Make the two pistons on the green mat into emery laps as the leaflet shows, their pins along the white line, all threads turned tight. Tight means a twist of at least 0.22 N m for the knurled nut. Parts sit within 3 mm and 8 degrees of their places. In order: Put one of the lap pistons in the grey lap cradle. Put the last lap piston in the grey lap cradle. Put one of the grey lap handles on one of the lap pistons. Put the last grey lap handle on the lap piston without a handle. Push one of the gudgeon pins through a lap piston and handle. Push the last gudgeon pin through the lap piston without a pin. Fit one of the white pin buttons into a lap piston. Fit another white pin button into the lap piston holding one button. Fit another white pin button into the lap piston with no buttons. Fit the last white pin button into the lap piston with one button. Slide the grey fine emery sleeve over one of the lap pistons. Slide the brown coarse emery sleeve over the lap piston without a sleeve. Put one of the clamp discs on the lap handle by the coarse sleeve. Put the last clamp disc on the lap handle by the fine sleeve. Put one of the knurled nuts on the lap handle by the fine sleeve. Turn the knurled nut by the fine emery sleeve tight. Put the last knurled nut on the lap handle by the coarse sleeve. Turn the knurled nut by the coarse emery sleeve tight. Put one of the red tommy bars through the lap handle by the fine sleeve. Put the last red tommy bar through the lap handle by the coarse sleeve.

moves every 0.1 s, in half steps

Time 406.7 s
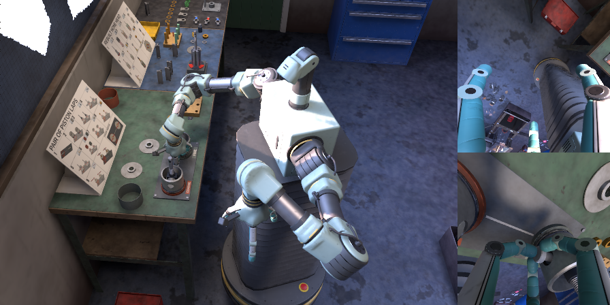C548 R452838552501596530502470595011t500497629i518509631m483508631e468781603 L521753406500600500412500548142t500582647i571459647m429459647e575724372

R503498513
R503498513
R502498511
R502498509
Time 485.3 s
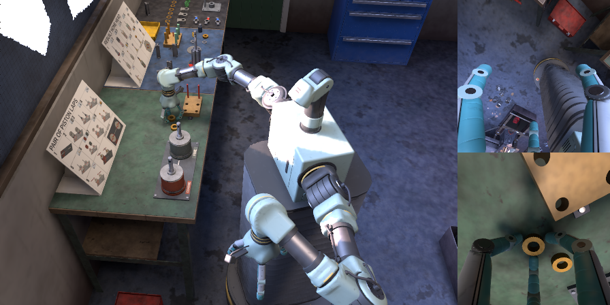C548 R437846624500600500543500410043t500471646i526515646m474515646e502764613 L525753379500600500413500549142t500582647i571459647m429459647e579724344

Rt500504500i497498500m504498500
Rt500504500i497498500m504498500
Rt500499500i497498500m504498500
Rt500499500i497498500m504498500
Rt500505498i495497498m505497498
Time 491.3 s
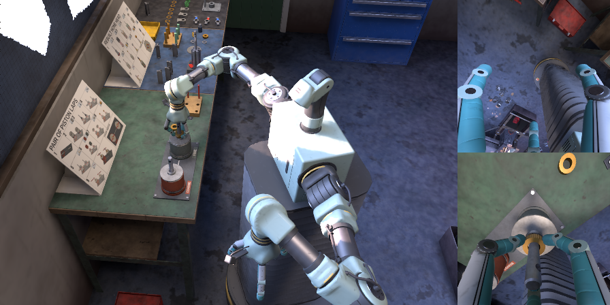C548 R453818568498600499599502512032t500476646i521513645m480512646e506756616 L526753379500600500413500549142t500582647i571459647m429459647e579724344

R504502501498640500500t500513495
R504502501496640497500m514491493
R504502501496640497500
R504502501496640497500
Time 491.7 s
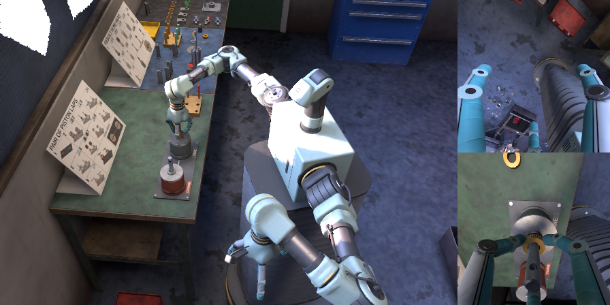C548 R453818568498600499579501438032t500476646i521513645m480512646e506755616 L526753379500600500413500549142t500582647i571459647m429459647e579724344

R504502501498640498500
R504502501498640498500t500512495i484494493m515491493
R504502501496640497500
R504502499496640497500e496490499
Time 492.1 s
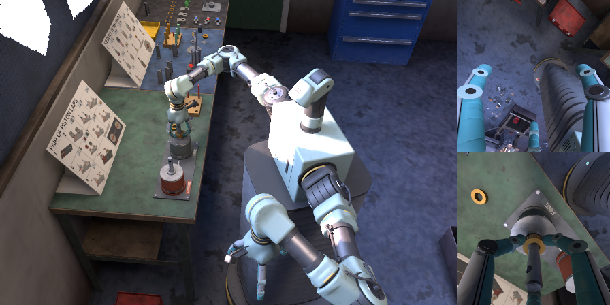C548 R453818568498600499522500402032t500476646i520513645m479513646e506755616 L526753379500600500413500549142t500582647i571459647m429459647e579724344

R504502501496640499500
R504502499498640498500
R504502499498640498500
R504502499496640497500
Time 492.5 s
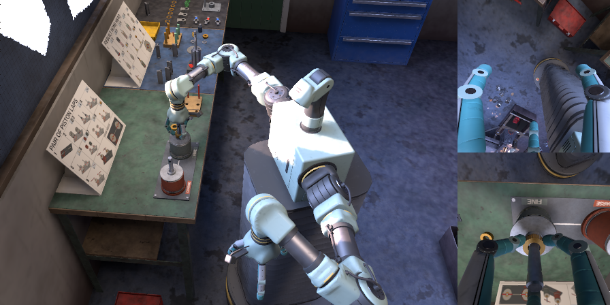C548 R453818568498600499438498421032t500477645i520513645m479513646e506753617 L526753379500600500413500549142t500582647i571459647m429459647e579724344

R504502499496640499500i485493494m515492494
R504502501496640499500
R502502500496640497500
R502502498496640497500m515490493
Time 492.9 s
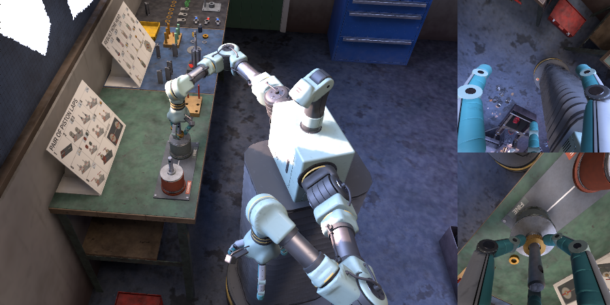C548 R453818568498600499401498488032t500477645i521513646m480514646e506753617 L526753379500600500413500549142t500582647i571459647m429459647e579724344

R502502498496640497500
R502502500498640498500
R502502500498638498500
R502502500498638498500
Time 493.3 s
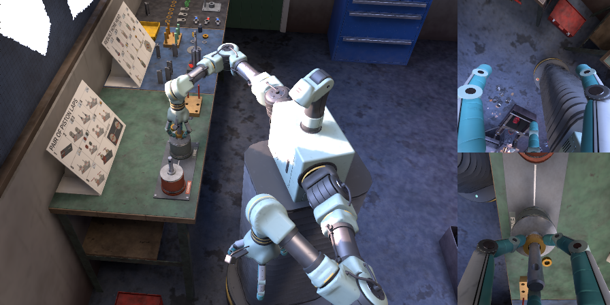C548 R453818568498600499421499562032t500477645i521513646m480513646e506752616 L526753379500600500413500549142t500582647i571459647m429459647e579724344

R502502500496640499500
R502502500496634499500
R502502500498606500500
R502502500498574500500
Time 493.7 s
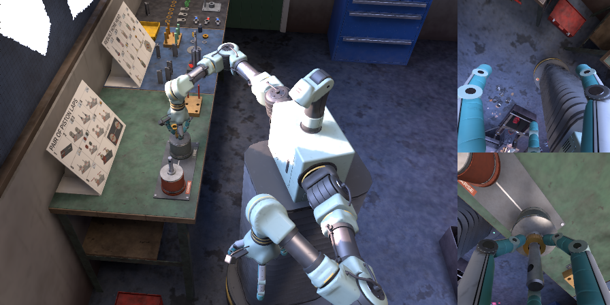C548 R453818568498600499474501596032t500477645i521513646m480513646e506752617 L526753379500600500413500549142t500582647i571459647m429459647e579724344

R502502500500550500500
R502502502498538500500
R502502500498534498500i483494493e492482498
R504502503498528498500e493470496 Le498498502
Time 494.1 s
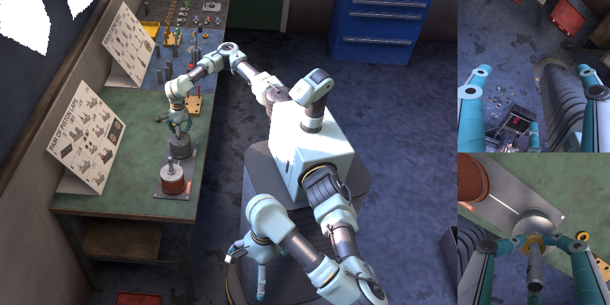C548 R453818568498600499501501600032t500477645i521513646m480513646e506751617 L526753379500600500413500549142t500582647i571459647m429459647e579724344

R504502503500520500500
R504502503
hold
hold
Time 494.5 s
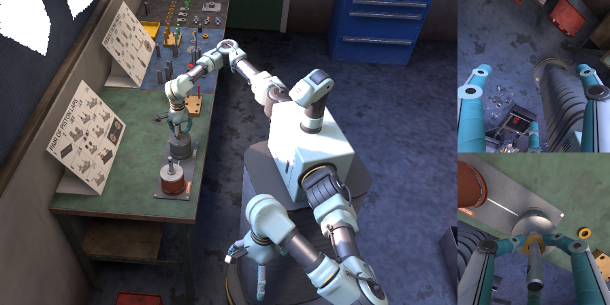C548 R453818568498600499507501600032t500477645i521514646m480513646e505748616 L526753379500600500413500549142t500582647i571459647m429459647e579724344

hold
R504500503t500510496i486494494m513493494
Rt500504499i494497498m506497498
Rt500499500i501500500m499500500
R502500500500492500500t500498500i501501500m498501500
R502500500500456500500t500498500i502502500m497501500
R502500500502416500500t500498500m498501500
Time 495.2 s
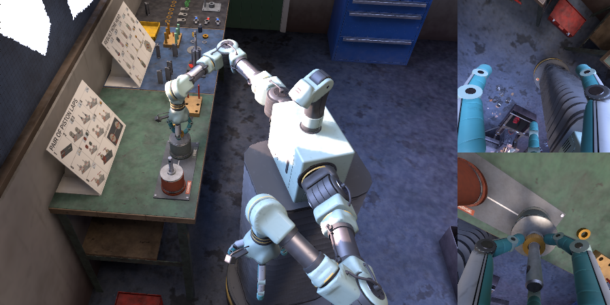C548 R453818568498600499505501600036t500474646i523514646m478514646e505748616 L526753379500600500413500549142t500582647i571459647m429459647e579724344

R502498500502384500500
R502498500502370500500t500498500i501501500m498501500
R502496500502364502500t500498500i502500500m498501500
R502498500502364502500m498500500
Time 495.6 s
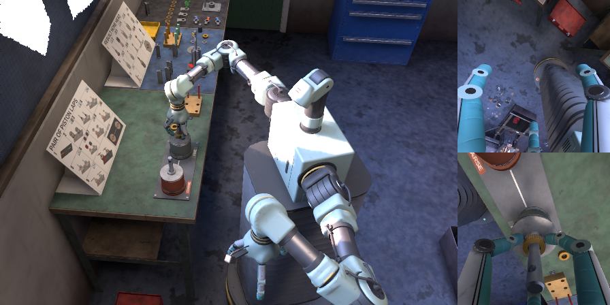C548 R453818568499600499437500578042t500471646i525515646m476515646e505749616 L526753379500600500413500549142t500582647i571459647m429459647e579724344

R502496500502364502500t500498501m498500501
R502498500502364500500e494498499
R502498500504364501500
R502498498504362503500
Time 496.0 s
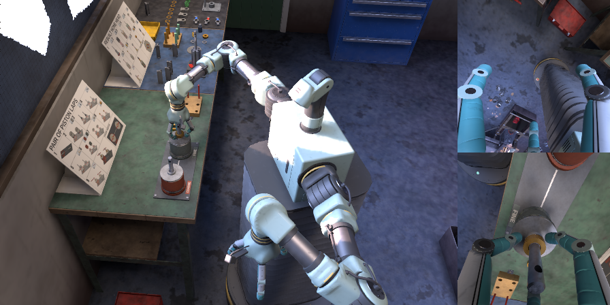C548 R453818568499600499401499511045t500469647i526515646m474515647e505749616 L525753379500600500413500549142t500582647i571459647m429459647e579723344

R502498498502362502500
R502498498502362502500
R502498500502364500500
R502498500502364502500
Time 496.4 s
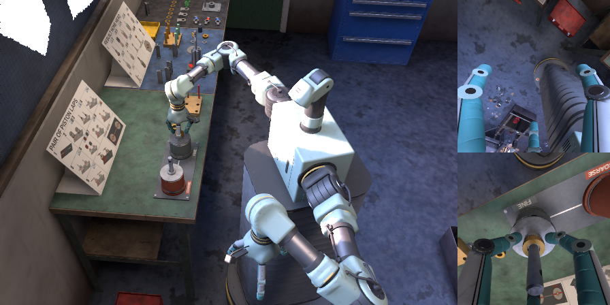C548 R453819568498600499422498438045t500469647i526515646m474515647e505750616 L526753379500600500413500549142t500582647i571459647m429459647e579724344

R502498500502364502500
R502498500504362503500
R502496500504362503500
R502498500504362501500
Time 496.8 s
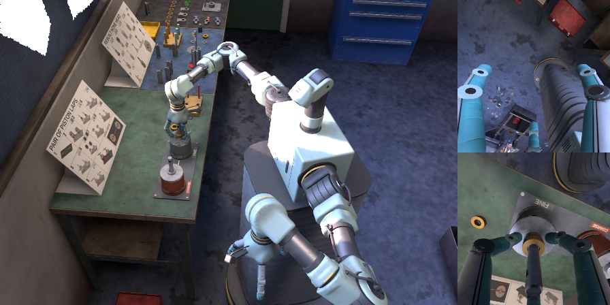C548 R453819568498600499488499401045t500469647i526515646m474515647e506751617 L526753379500600500413500549142t500582647i571459647m429459647e579724344

R502498500502364500500e496498499
R502498500502364500500
R502496500502364502500
R502498500502364502500
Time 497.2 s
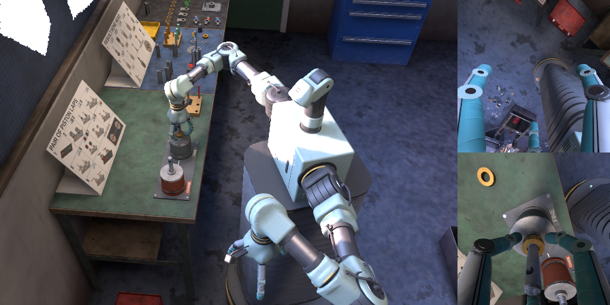C548 R453819568499600499561500421045t500469647i526515646m474515647e505751616 L525753379500600500413500549142t500582647i571459647m429459647e579723344

R502498500502364502500
R502498500502362502500
R502496500502362502500
R502498500504362503500
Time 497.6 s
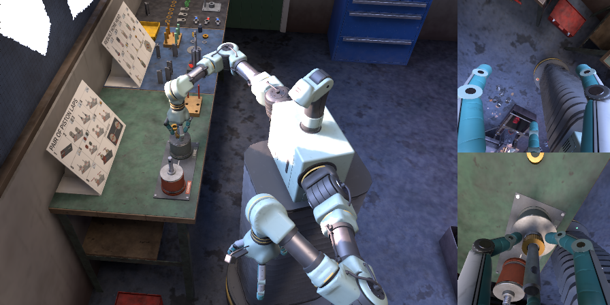C548 R453819568499600499597501477045t500469647i526515646m474515647e506752617 L526753379500600500413500549142t500582647i571459647m429459647e579723344

R502498500504364503500
R502498500502364502500
R502498498502364502500
R502498500502368502500e495498497
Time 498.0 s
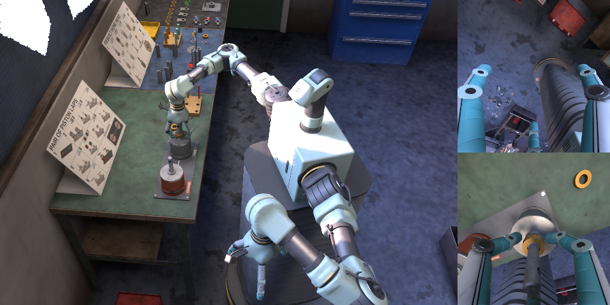C548 R453819568498600499580502560045t500469647i526515646m474515647e506753617 L525753379500600500413500549142t500582647i571459647m429459647e579723344

R502498500502400502500
R502498500502434500500
R504498501500462500500
R504498501500472500500
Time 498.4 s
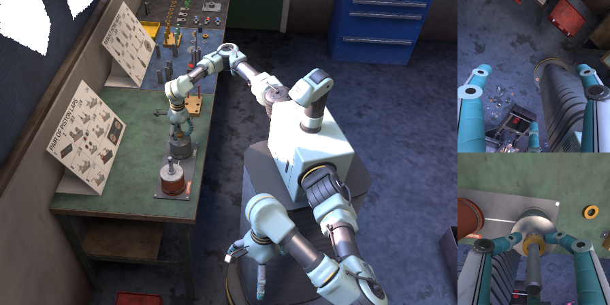C548 R453819568498600499544502590045t500469647i526515646m474515647e506752616 L526753379500600500413500549142t500582647i571459647m429459647e579723344

R502496500500478500500
R502496500500478500500
R500498498500478500500e497522495
R502498498500478500500e499536496
